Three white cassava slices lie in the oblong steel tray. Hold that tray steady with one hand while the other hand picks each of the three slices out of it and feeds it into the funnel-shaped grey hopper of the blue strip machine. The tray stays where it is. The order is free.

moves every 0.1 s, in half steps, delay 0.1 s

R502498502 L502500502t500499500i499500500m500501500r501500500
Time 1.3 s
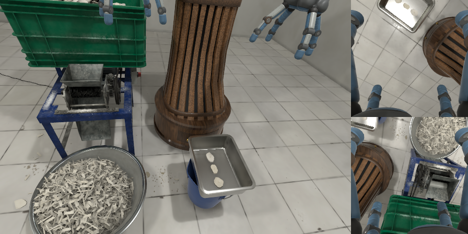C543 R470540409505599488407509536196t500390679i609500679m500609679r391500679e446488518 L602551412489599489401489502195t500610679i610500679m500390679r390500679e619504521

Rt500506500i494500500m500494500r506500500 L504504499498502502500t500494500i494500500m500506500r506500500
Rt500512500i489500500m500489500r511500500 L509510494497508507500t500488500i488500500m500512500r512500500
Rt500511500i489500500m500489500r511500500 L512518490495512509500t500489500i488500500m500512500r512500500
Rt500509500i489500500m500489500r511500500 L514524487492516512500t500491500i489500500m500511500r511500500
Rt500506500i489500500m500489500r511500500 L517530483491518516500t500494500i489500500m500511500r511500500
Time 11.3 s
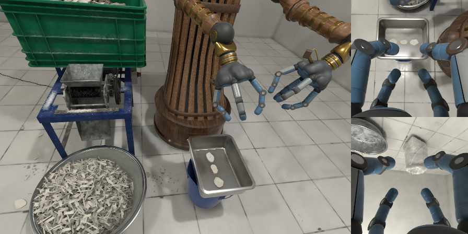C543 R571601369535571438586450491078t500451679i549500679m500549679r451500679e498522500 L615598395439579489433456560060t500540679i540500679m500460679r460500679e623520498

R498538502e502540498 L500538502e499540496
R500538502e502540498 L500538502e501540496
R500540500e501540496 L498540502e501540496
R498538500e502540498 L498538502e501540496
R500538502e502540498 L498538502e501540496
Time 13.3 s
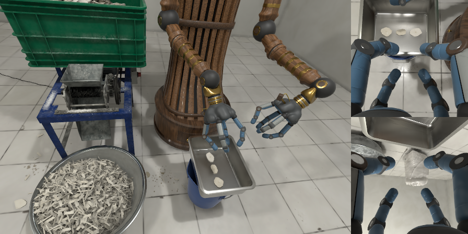C543 R571646369535571438586450491078t500451679i549500679m500549679r451500679e498566500 L615643395439579489433456560060t500540679i540500679m500460679r460500679e623565498

R500538500e502540498 L500538502e501540496
R500540500e502540498 L500538502e500540498
R498538500e500540498 L498538502e500540498
R498536502e500540498 L498538500e501540496
R500538502e502540498 L498538500e501540496
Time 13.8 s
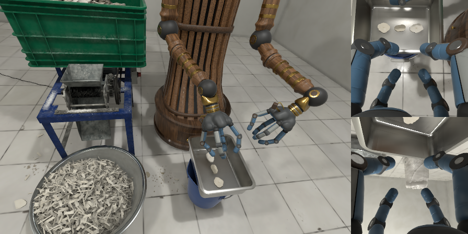C543 R571657369535571438586450491078t500451679i549500679m500549679r451500679e498578500 L615654395439579489433457560060t500540679i540500679m500460679r460500679e623576498

R500538502e502540498 L500538502e501540496
R500534500e500540498 L500534502e500540498
R500528500e500540500 L500528500e500540498
R500522502e500534500 L498522500e500532498
R498514502e500520500 L498514502e502520498
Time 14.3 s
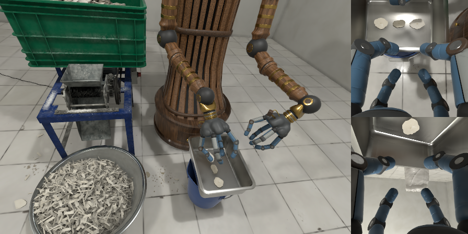C543 R571666369535571438586450491078t500451679i549500679m500549679r451500679e498588500 L615663395439579489433457560060t500540679i540500679m500460679r460500679e623587498

R498506502e502508498 L498506502e502508498
R500502500 L500502500
hold
hold
hold
hold
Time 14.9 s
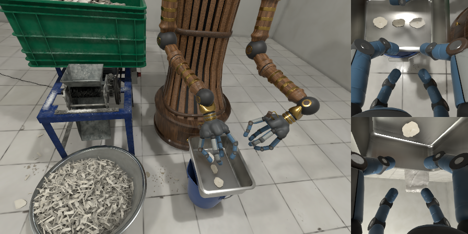C543 R571666369535571438586450491078t500451679i549500679m500549679r451500679e498589500 L615664395439579489433457560060t500540679i540500679m500460679r460500679e623588498

R502506498500502500500 L494508501
R503514495 L490518502
R505520493500502500500 L486524500500502500500
R507520491 L482528499
R508524486500504500500 L480534499
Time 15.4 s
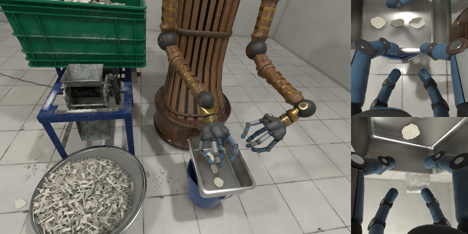C543 R572671367534571438586450490078t500451679i549500679m500549679r451500679e499589497 L612669395439579490434456561060t500540679i540500679m500460679r460500679e623588497

R508528486 L478538500
R510532486500504500500 L475540498500502500500
R511534484500504500500 L475540498
R511538482500504500500 L480536499
R511538482500504500500 L482532501500500498500
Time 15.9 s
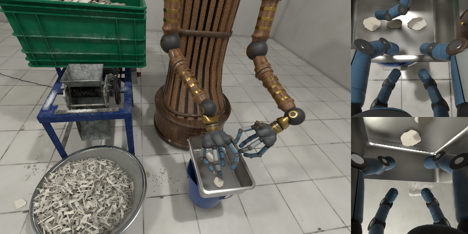C543 R575680362531571436586450486078t500451679i549500679m500549679r451500679e504589489 L606680394439578491435456561060t500540679i540500679m500460679r460500679e623587494

R509534484500504500500 L484526501
R510532486500504500500 L486522500t500497500i498500500m500502500r502500500
R510528486500504500500 L490516500t500495500i496500500m500504500r504500500
R508526488 L492512499500502500500t500495500
R505522491500502500500 Lt500495500i496500500m500504500r504500500
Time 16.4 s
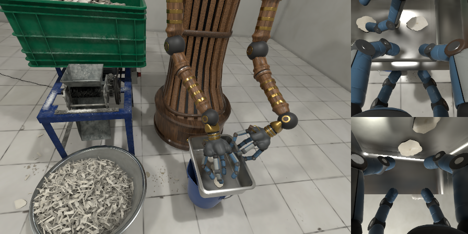C543 R578690358529570435585450484078t500451679i549500679m500549679r451500679e510588480 L603686394439579492435456562052t500535679i537500679m500463679r463500679e622587491

R505518493 Lt500495500i496500500m500504500r504500500
R505512493500502500500 L500500502t500495500i496500500m500504500r504500500
R503510495 Lt500495500i496500500m500505500r504500500
Lt500495500i495500500m500505500r505500500
Lt500495500i495500500m500505500
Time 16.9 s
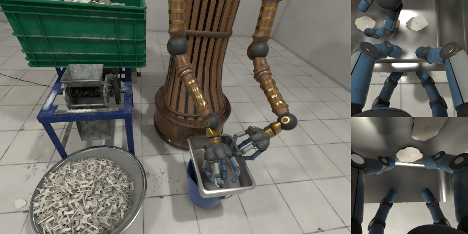C543 R579693356528570435585450483078t500451679i549500679m500549679r451500679e512587476 L603687394439579492435456562039t500528679i531500679m500469679r469500679e622587491

Lt500495500i495500500m500505500r505500500
Lt500495500i495500500m500505500r505500500
Lt500495500i495500500m500505500r505500500
Lt500499500i495500500m500505500r505500500
Li495500500m500505500r505500500
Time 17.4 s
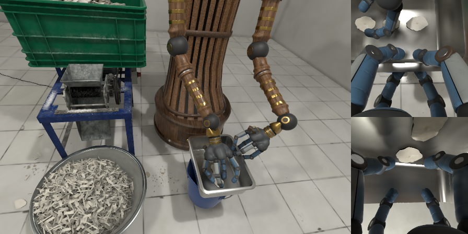C543 R579693356528570435585450483078t500451679i549500679m500549679r451500679e512587476 L602687394439579492435456562026t500522680i524500679m500476679r476500679e622587491

Lt500501499i495500500m500505500r505500500
Li495500500m500505500r505500500
R500500498 Li495500500m500500499r505500500
R501504496 Li494500500r506500500
R503506495 Li497500499r500500499
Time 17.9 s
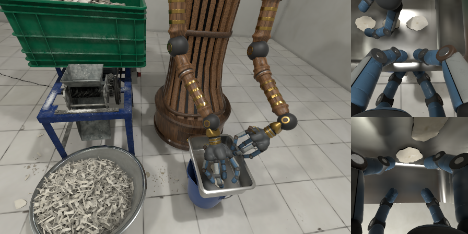C543 R579694355528571435585450483078t500451679i549500679m500549679r451500679e513586475 L603687394439579492435456562024t500523679i518500680m500480679r481499680e622587491

R502506498 Lt500497499i495500497m500506498r505501497
R500506498 Lt500494497i491500494m500511496r510501494
R500508500 Lt500495498i494500496m500508497r508501496
R500506500 Lt500496498r506501497
R498508502 L498498500498500500500i494498497r505502498
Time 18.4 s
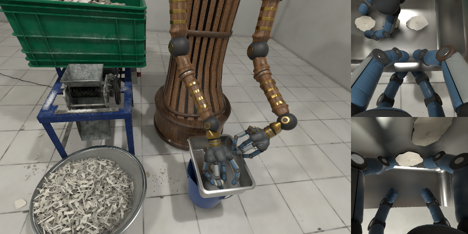C543 R579696355528570435585450483078t500452679i549500679m500549679r451500679e514586472 L603687394439579492435456562019t500522678i516501678m498483677r484498678e622587491

R498508502 Li495499497
R500496500t500498501 L500498500500500500500
Rt500497501
Lm502504499
hold
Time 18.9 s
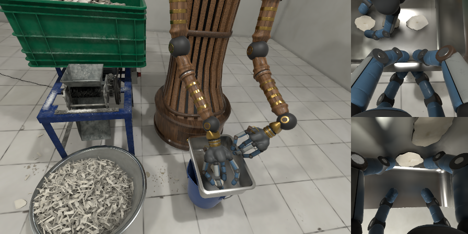C543 R579696355528571435585450483078t500451679i549500679m500549679r451500679e514586472 L603687394440580492434457562018t500522678i516502678m497484677r484498678e622587492

R498500502
hold
Li494498497r505502497
R499504506502502500500 Lt500495498i493498497m503505498r506502497
R497506509t500503500i497500500m500496500r504500500 Li492498496m503506497r507502496
Rt500504501i495500500m500495500r505500500 Lt500497498i495498497m503503498r504502497
R497504505t500504501m500495500r505500500 Lm503504498
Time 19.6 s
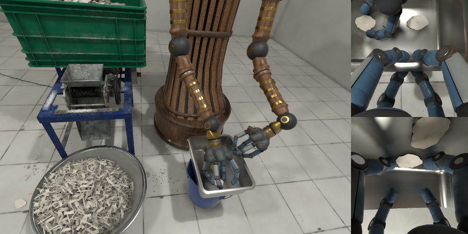C543 R579697356528571435585450482073t500455678i547500679m500547679r453500679e514586473 L603687394440580491434457562018t500522678i516502678m497484678r485498678e622587492

Rt500504501i495500500m500495500r505500500 Lt500496498i494498496m502505497r505502497
Rt500505500i495500500m500495500r505500500 Li495498497m503504498r504502498
Rt500505500i495500500m500495500r505500500 Li494498497m503505498r505502498
Rt500505500i495499500m500495500r505500500 Li493498496m503506497r506502497
Rt500505500i495499500m500495500r505500500 Lt500495498
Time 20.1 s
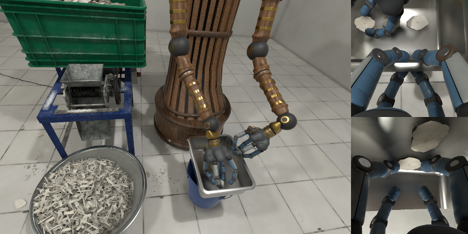C543 R579697356528571435585450481056t500463679i540501679m500539679r461500679e514586473 L603687394440580491434457562018t500522678i516502678m498484677r485498677e622587492

Rt500499500i499499500m500495500r505500500
R500498500t500499500m500494500r506500500
Rm500494500r506500500
Rm500494500r506500500
Rm500494500r506500500
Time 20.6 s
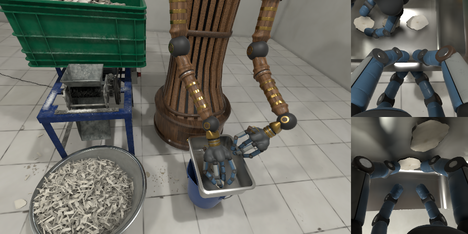C543 R579697356528571435585450481049t500463679i540501679m500531679r469500679e514586473 L603687394440580492434457562017t500521678i516502678m498484677r485498677e622587492

Rm500494500r506500500
Rm500494500r506500500
Rm500494500r506500500
Rm500494500r506500500
Rm500494499r506500499
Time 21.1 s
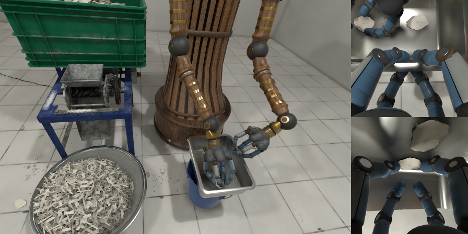C543 R579697356528571435585450481040t500463679i540501679m500523680r477500680e514586473 L603687394440580492434457562017t500521678i516502678m498484677r485498677e622587492

Rm500494499r506500499
Rm500494500r506500500
Rm500495500r505500500
Rm500495500r505500500
Rm500494500r506500500
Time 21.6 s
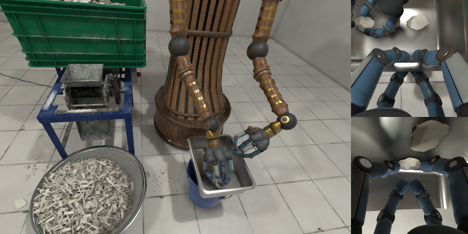C543 R579697356528571435585450481032t500463679i540501679m500515679r485500679e514586473 L603687394440580492434457562017t500521678i516502678m498484677r485498677e622587492

Rm500494500r506500500
Rm500494500r506500500
Rt500502499i497499499m500497498r503500498
Rt500504499i494499498m499494496r506501496
hold
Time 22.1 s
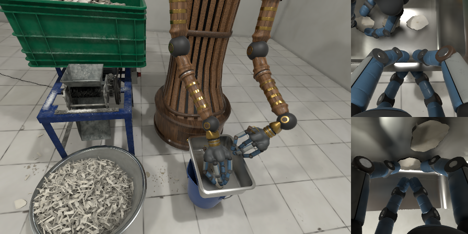C543 R579697356528571435585450481026t500464679i539501679m502510679r490498679e514586473 L603687394440580492434457562017t500521678i516502678m498484677r485498677e622587492

Rt500504499
R500496500i497499499
Rm498495498r505502498
R500496500t500501501i500500502m498498501r502502501
Rt500503501i498500501m498497500r503502500
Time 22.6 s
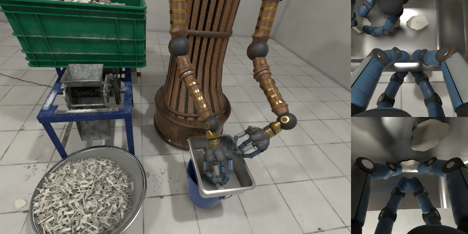C543 R579697356528571435585450481022t500468678i534500678m502509679r491498679e514586473 L603687394440580492434457562017t500521678i516502678m498485677r485498677e622587492

Rt500504501
Rt500505500i495500500m498496499r504502499
Rt500505500i496500500 L500498500500500500500
Rt500506500i496500501
Rt500505500i495500500
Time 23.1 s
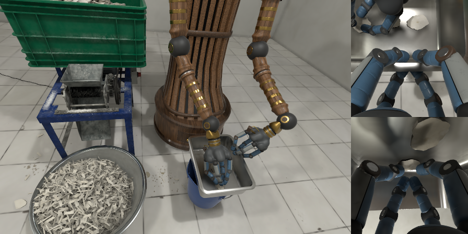C543 R579697356528571435585450481015t500475679i529500679m502509681r491498681e514586473 L603687394441580492434457562017t500521678i516502678m498485677r485498677e622587492

Rt500505500i495500500
Rt500505500i494500500
Rt500505500i495500500
Rt500505500i494500500
Rt500506500i494500500
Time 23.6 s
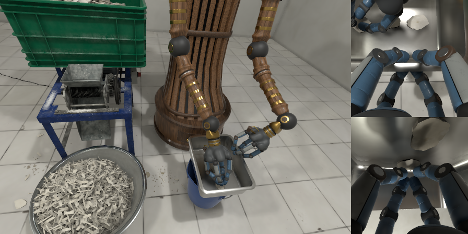C543 R579697356528571435585450481007t500482679i522500679m502509681r491498681e514586473 L603687394441580492434457562017t500521678i516502678m498485677r485498677e622587492

Rt500506500i494500500
Rt500506499i494500499m498497498r503501498
R500492500t500507499i493500499
R500486498i494500499m499499498r501500498
R501484496500504500500t500497499i501500500m499507498r493500498
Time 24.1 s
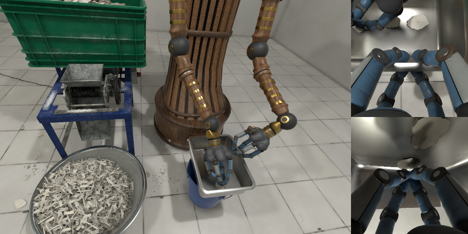C543 R579696356528571435585450481004t500488681i514500680m502511681r490500681e513586474 L603687394441580492434457562017t500521678i516502678m498485677r485498677e622587492

R505482491500510500500t500487501i507500499m499512498r487499498
R504486489500516500500t500485500i513500499m499516498r483499498
R504492489498522500500t500483499i517500500m500519500r481499500
R503496493498520500500t500484498i519500500m500519500r481500500
R503496493500516500500t500483499i520500501m499519501r481501501
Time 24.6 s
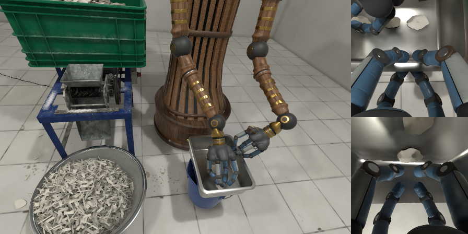C543 R580693353518571432581450469044t500468679i530500678m501531678r469499678e517585472 L603687394441580492434457562017t500521678i516502678m498485677r485498677e622587492

R501496496500512500500t500484499i518500500m499517500r483501500
hold
Rt500495500m500506500r494500500
hold
R500498500
hold
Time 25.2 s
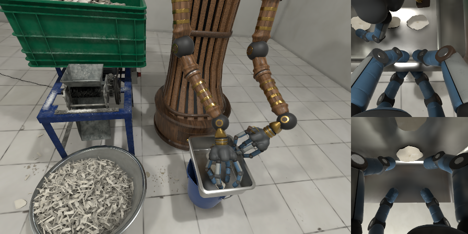C543 R580693352514571431579450465077t500452679i548500679m500548679r452500679e519585471 L603687394441580492434457562017t500521678i516502678m498485677r485498677e622587492

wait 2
R500506500
R500514500
R500514500
R500512500
R500510502
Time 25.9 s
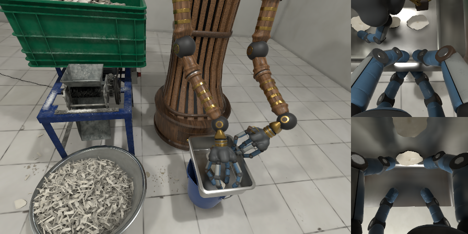C543 R580696352514571431579450465077t500452679i548500679m500548679r452500679e521584468 L603687394441580492434457562017t500521678i516502678m498485677r485498677e622587492

R500506502t500499500
hold
Rt500497501
R498502500t500500501i499500501m500497500r502500500
Rt500503501i496500501m500495500r504500500
Rt500503501
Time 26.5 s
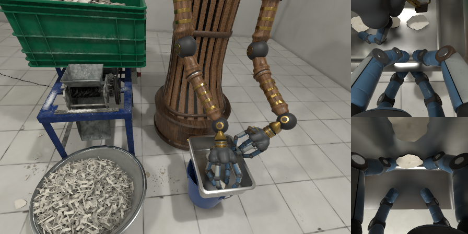C543 R580697352514571431579450465072t500455678i547501679m500547679r453500679e522583468 L603687394441580492434457562017t500521678i516502678m497485677r485497677e622587492

Rt500504500i495499500m500495500r504500500
Rt500504500i495499500m500495500r504500500
Rt500504500i495499500m500495500r504500500
Rt500504500i495499500m500495500r504500500
Rt500504500i494499499m500495500r504500500
